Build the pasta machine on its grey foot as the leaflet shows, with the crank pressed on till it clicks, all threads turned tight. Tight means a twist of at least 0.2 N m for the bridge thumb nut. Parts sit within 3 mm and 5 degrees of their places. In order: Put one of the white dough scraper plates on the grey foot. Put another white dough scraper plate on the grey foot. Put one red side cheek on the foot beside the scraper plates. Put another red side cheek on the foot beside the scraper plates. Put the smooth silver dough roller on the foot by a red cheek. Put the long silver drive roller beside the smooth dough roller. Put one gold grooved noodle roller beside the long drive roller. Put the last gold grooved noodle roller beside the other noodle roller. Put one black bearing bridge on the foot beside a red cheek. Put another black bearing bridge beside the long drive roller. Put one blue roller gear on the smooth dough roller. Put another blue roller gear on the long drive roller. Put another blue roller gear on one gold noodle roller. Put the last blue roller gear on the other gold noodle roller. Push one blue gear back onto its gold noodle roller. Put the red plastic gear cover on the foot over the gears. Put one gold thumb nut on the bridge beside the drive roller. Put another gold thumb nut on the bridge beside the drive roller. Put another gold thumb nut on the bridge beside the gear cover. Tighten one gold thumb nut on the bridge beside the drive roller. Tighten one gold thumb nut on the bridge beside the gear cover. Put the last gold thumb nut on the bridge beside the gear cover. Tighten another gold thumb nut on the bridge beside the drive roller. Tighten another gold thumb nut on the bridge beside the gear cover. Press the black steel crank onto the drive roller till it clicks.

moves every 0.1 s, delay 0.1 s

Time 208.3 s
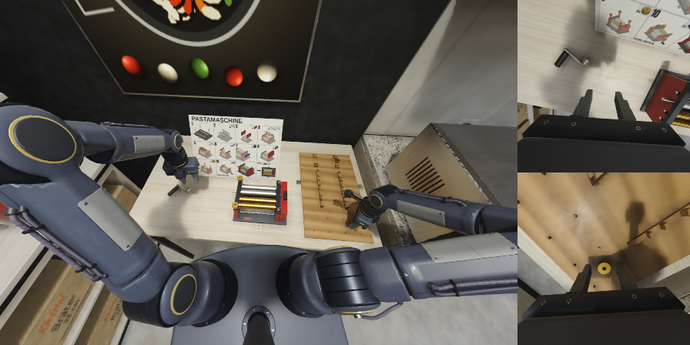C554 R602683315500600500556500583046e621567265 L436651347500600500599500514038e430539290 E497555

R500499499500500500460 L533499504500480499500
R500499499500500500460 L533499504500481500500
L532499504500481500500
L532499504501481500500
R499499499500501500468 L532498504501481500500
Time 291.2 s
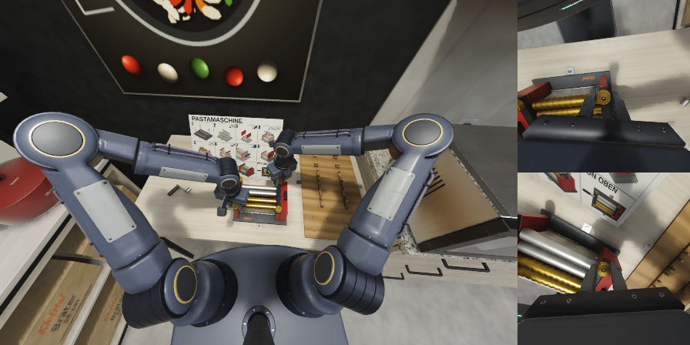C554 R524658350500600499587500549024e588567319 L479659322500600500404500528035e417555305 E497555

L500499499500482500500
L500500499500460500500
L501499499500448500500
L501499499500445500500
L500499500500445500500
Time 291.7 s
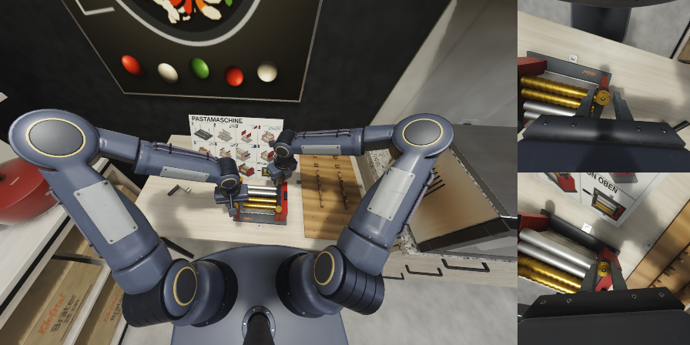C554 R524658350500600499587500549024e588567319 L479659322500600499405500470035e422550302 E497555

L500500499500445500500
L500499499500445501500e511492495
L500499499500444501500
L500499500500444500500
L500499499500445500484
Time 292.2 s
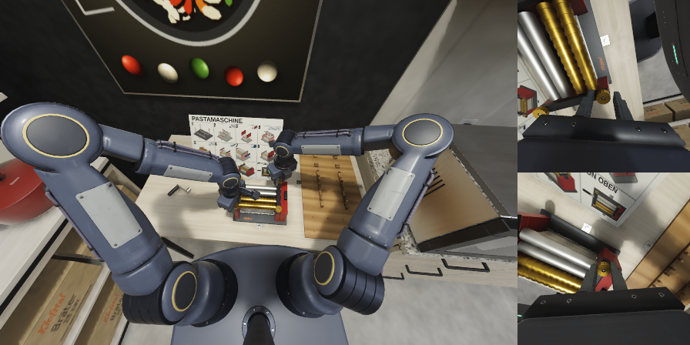C554 R524658350500600499587500549024e588567319 L479659322500600499475499403035e428545299 E497555

L500499499500445500500
L500500499500446500500
L500500499500464500500
L500499499500485500500
hold
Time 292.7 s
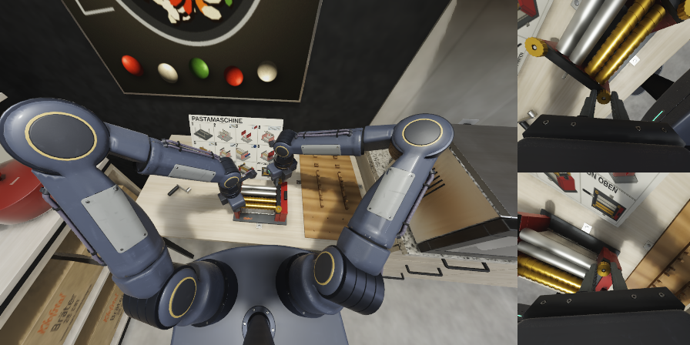C554 R524658350500600499587500549024e588567320 L479659322500600500555499416025e433542296 E497555

L500499499500500500492
hold
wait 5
L500499499500523500500
L500499499500545500500
L500499498500555500500
